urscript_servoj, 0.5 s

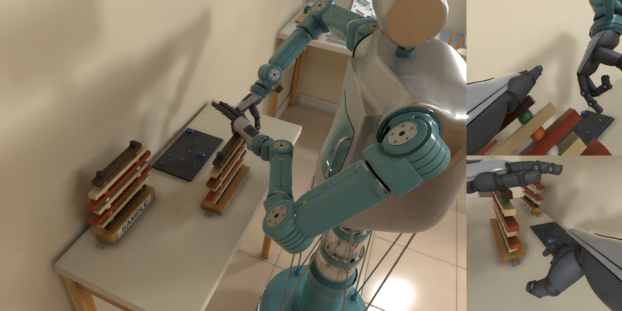R joints 84 74 -122 113 97 -9 11, 370 -241 83, -17 47 -87, 94 34 0, 39, tips 15 10 124, 15 84 125, 7 43 74. L joints 46 13 -91 102 -41 -53 90, 420 -142 144, 57 -47 -68, -56 39 -73, 30, tips 55 -104 75, 27 -143 97, 4 -153 102. Torso joints 418. Camera 353 841 892, 4 -76 -65, -99 -10 6
servoj([1.4655, 1.2918, -2.1348, 1.9796, 1.6938, -0.1657, 0.1920]) # right
rq_move(151) # right
set_thumb([0.015, 0.010, 0.124]) # right
set_index([0.015, 0.084, 0.125]) # right
set_middle([0.007, 0.043, 0.074]) # right
servoj([0.8064, 0.2213, -1.5957, 1.7803, -0.7141, -0.9264, 1.5640]) # left
rq_move(176) # left
set_thumb([0.055, -0.104, 0.075]) # left
set_index([0.027, -0.143, 0.097]) # left
set_middle([0.004, -0.153, 0.102]) # left
set_torso([0.418])

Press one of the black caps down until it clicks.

servoj([1.4606, 1.2894, -2.1296, 1.9746, 1.7090, -0.1672, 0.1778]) # right
rq_move(150) # right
set_thumb([0.015, 0.009, 0.124]) # right
servoj([0.7968, 0.2174, -1.6096, 1.7356, -0.7521, -0.9073, 1.6105]) # left
rq_move(177) # left
set_thumb([0.056, -0.103, 0.075]) # left
set_middle([0.004, -0.154, 0.102]) # left
